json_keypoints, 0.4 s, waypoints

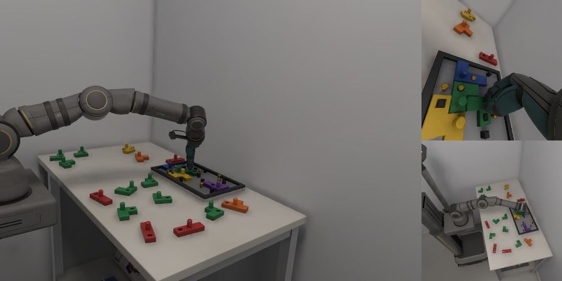R 646 -59 41, -5 -6 -100, 62 78 -7, 7, tips 13 29 105, 20 49 105, 6 49 105. Base. Camera -58 -972 435, 64 73 -25, 76 -64 7
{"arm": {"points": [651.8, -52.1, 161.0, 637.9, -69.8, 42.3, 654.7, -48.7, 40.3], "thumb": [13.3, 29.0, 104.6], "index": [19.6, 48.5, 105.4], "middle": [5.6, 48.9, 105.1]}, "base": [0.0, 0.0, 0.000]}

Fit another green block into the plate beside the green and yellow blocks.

{"arm": {"points": [651.3, -52.1, 162.2, 638.1, -69.2, 43.5, 653.9, -49.3, 41.6], "index": [19.6, 48.4, 105.4]}, "base": [0.0, 0.3, 0.000]}
